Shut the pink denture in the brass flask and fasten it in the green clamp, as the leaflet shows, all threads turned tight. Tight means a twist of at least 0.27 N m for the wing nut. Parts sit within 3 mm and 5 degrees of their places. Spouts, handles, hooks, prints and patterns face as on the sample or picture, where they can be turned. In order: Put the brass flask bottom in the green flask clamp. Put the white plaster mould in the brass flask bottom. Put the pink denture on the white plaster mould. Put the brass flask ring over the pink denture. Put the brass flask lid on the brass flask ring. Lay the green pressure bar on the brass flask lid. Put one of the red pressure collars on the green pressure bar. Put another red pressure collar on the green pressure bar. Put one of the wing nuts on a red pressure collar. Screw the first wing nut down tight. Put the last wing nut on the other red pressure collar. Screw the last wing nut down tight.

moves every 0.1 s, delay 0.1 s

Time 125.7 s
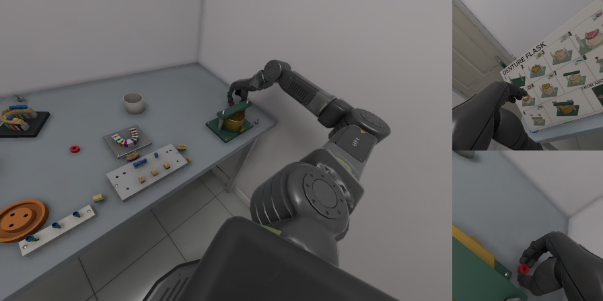C549 R529605405498600502423497564014t515532624i524560625m507562626r490541560l478540555e593558326 L388559189470594518580534451096t515512623i521394624m504394625r487393622l472396602e457534099 E440543

R502459493501501500500
R502448492501502500500
R503442490501503500500
R506448482500505500500e504500495
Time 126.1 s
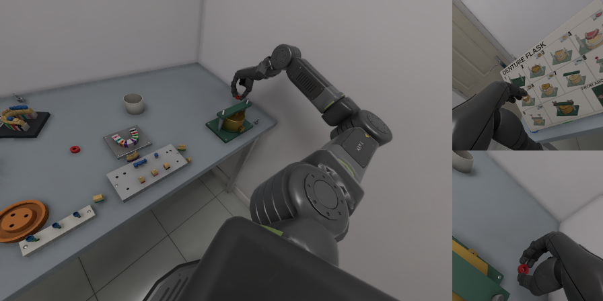C549 R530590403497600503424496565014t515532624i524560625m507562626r490541560l478540555e594558325 L388559189471594518580534451096t515512623i521394624m504394625r487393622l472396602e457534099 E440543

R510460472500507500500e511504486
R513479464500509500500t500505499i499497499e517507477
R513496463499509500500
R509509474499506500500
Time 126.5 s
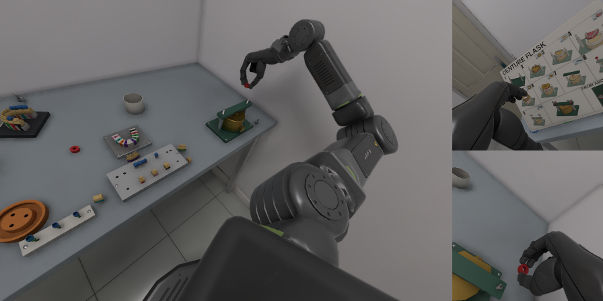C549 R534574393497600504430495572014t515532624i524560625m507562626r490541560l478540555e598558320 L388559189471594518580534451096t515512623i521394624m504394625r487393622l472396602e457534099 E440543

R503514489499503500500
R499512498
hold
hold
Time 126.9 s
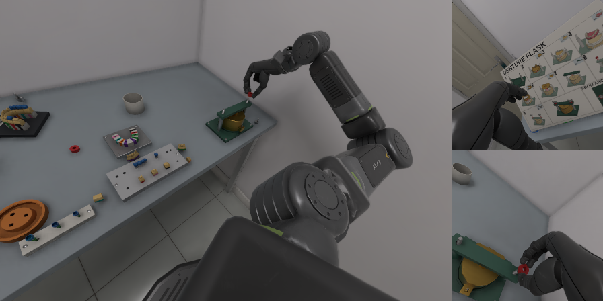C549 R537578386497600504435495576014t515532625i524560625m507561626r490541560l478540555e602560313 L388559189470594518580534451096t515512623i521394624m504394625r487393622l472396602e457534099 E440543

R499499500
hold
R499502500
R498506500
R499509500
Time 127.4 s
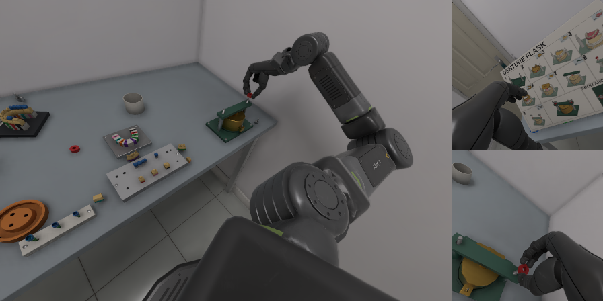C549 R537579386497600503435496576014t515532625i524560625m507561626r490541560l478540555e602560313 L388559189470594518580534451096t515512623i521394624m504394625r487393622l472396602e457534099 E440543

R499508501
R499506500
hold
R499500500
